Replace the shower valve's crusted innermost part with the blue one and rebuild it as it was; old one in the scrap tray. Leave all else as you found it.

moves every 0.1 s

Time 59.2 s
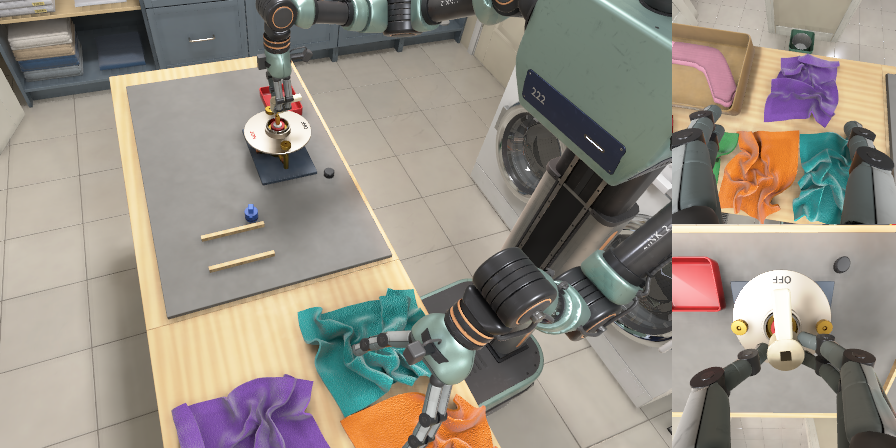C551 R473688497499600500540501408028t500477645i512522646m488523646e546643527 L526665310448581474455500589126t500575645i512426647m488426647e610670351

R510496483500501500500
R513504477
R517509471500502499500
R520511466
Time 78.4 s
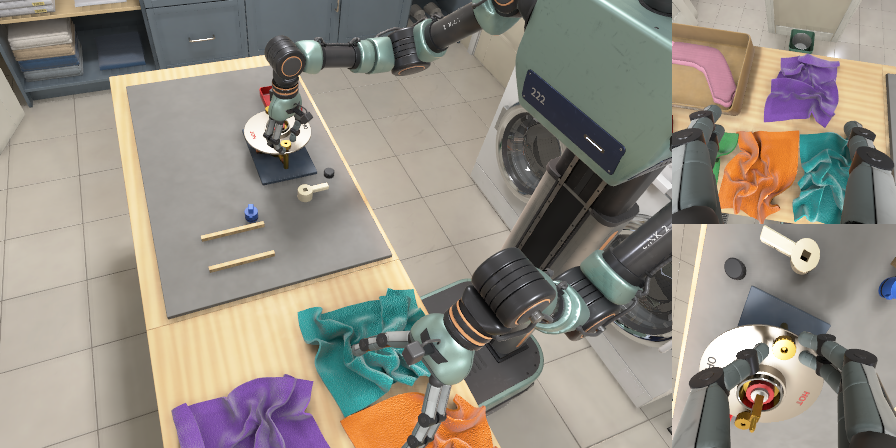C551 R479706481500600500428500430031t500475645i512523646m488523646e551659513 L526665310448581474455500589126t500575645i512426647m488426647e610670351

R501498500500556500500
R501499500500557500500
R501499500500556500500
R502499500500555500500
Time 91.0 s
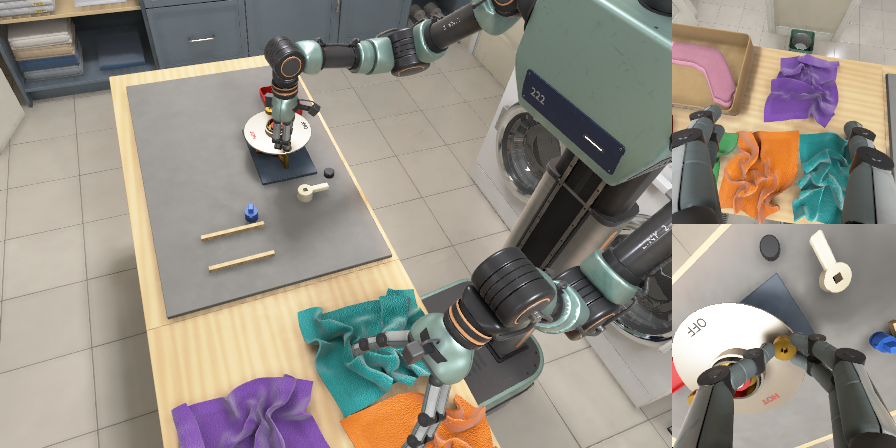C551 R479706481500600500481500402015t500482645i512514646m488514646e551659513 L526665310448581474455500589126t500575645i512426647m488426647e610670351

R501496499500444500500
R502496499500443500500
R502496499500443500500
R502496499500443500500
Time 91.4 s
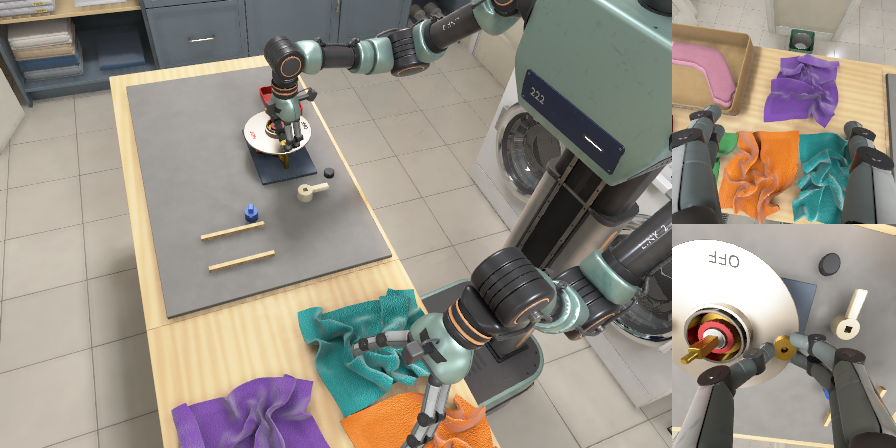C551 R479706481500600500557500418015t500482645i512514646m488514646e551659513 L525665310448582474455500589126t500575645i512426647m488426647e610670351

R502496499500443500500
R502496500500444500500
R502496500500444500500
R502496500500446500500
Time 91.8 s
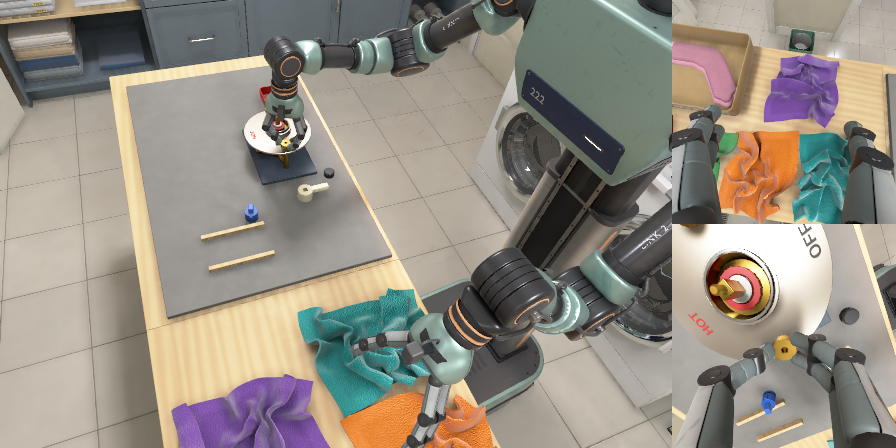C551 R479706481501600500600499494015t500482645i512514646m488514647e551659513 L525666310448582474455500589126t500575645i512426647m488426647e610670351

R502496500500465501500
R502496500500486501500
hold
R502496500500500500500
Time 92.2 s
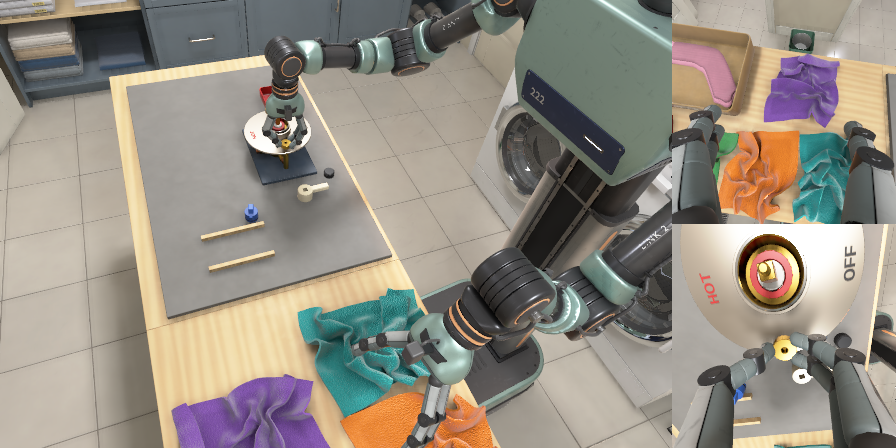C551 R479706481500600500597500525015t500482645i512514646m488514647e551659513 L526666310448582474455500589126t500575645i512426647m488426647e610670351

Rt500512495i500492497m500491496
R502498500500501500500t500504499i500497499m500497499
R502499500500504500500t500499500i500501500m500501500
R502499500500513500500t500498500i500502500m500502500
R502499500500524500500t500497500i500503500m500503500
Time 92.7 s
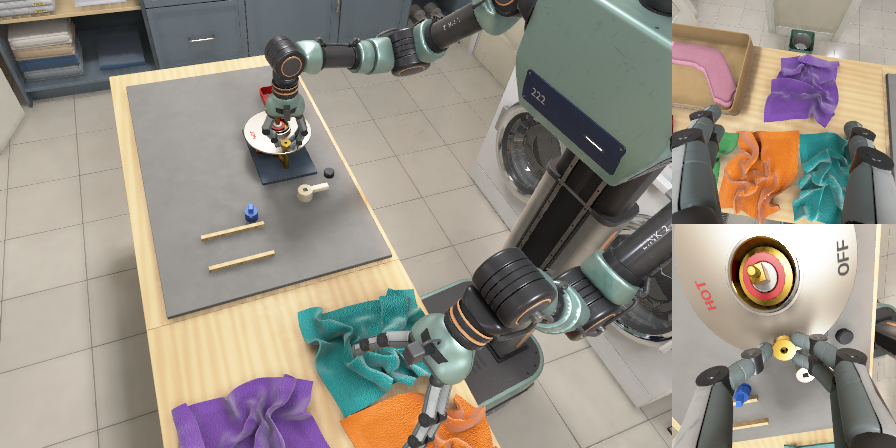C551 R479706481500600500599500513019t500480646i512516647m488516647e551659513 L526665310448581474455500589126t500575645i512426647m488426647e610670351

R501498500500538500500t500496500i500504500m500504500
R501498500500549500500t500494500i500508500m500507500
R501498500500556500500i500506500
R502498500500557500500t500499500
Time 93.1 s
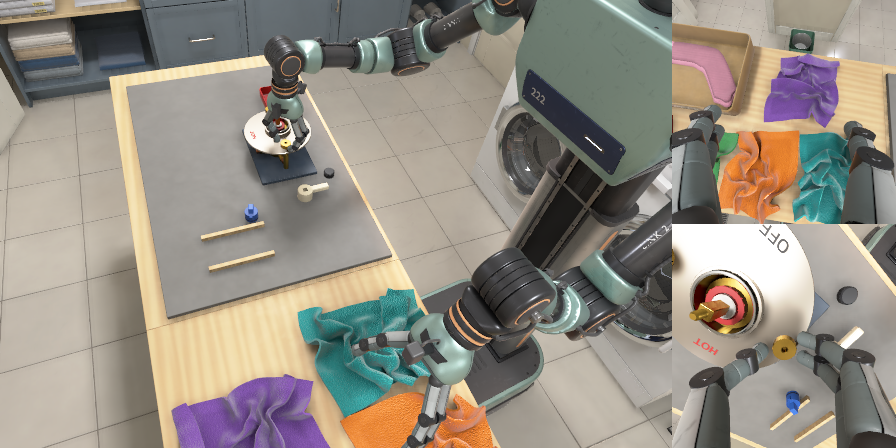C551 R479706481500600500584500446031t500474646i512523647m488522647e551659513 L526666310448582474455500589126t500575645i512426647m488426647e610670351

R502498500500556500500
R502499500500556500500
R501499500500556500500
R501499500500557500500
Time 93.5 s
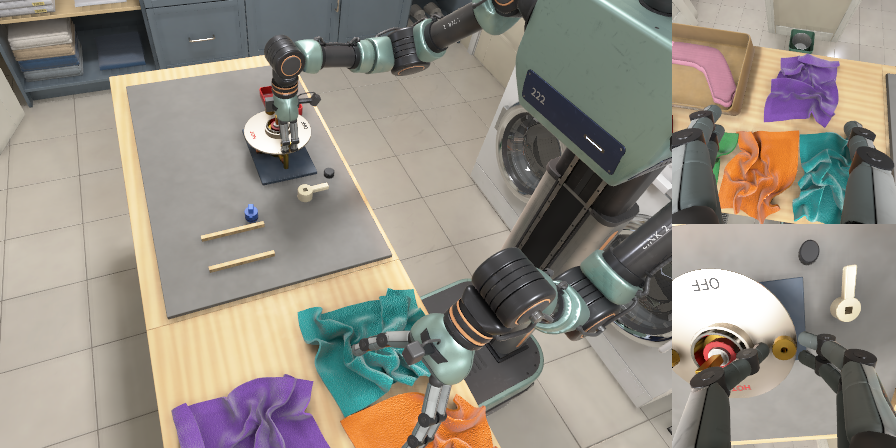C551 R479706481500600500520500402031t500475646i512523647m488523647e551659513 L526665310448581474455500589126t500575645i512426647m488426647e610670351

R501498499500556501500
R501498500501556500500
R501499500500556500500
R501499500500556500500
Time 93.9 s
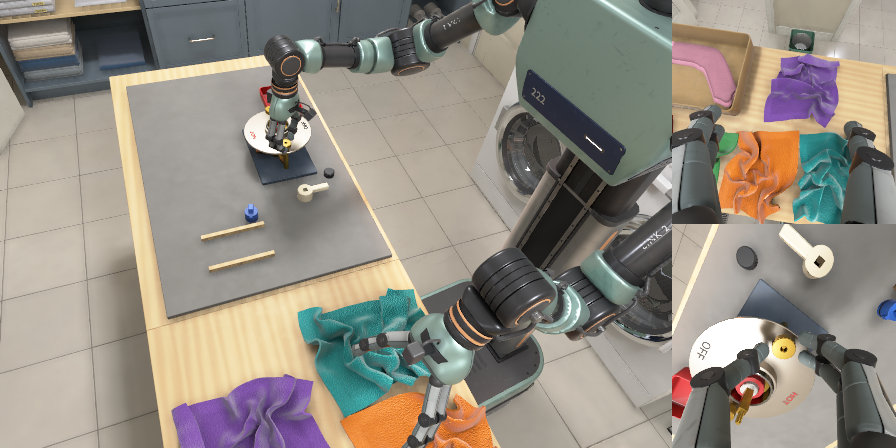C551 R479706481500600500443500418031t500476646i512523647m488523647e551659513 L526666310448581474455500589126t500575645i512426647m488426647e610670351

R502499500500556500500
R502498500500556500500
R501498500500555501500
R501499500500555501500
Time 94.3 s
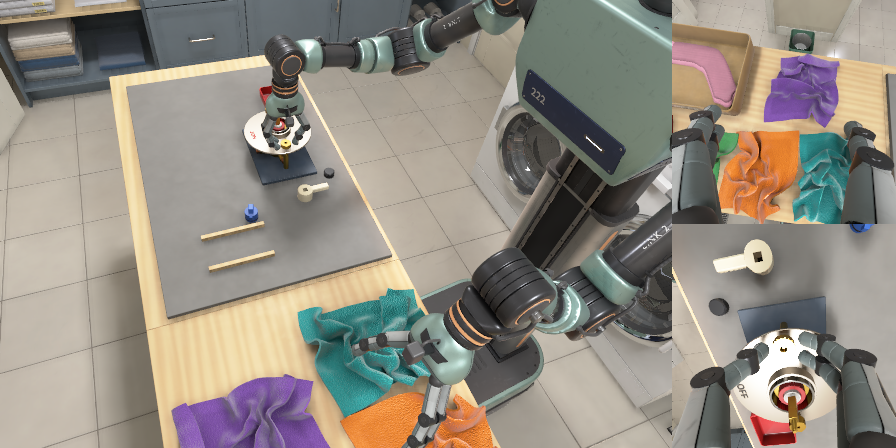C551 R479706481500600500403500474031t500476646i512523647m488523647e551659513 L526665310448581474455500589126t500575645i512426647m488426647e610670351

R502499500500555500500
R502499500500556500500
R501498499500556500500
R501499499500556500500
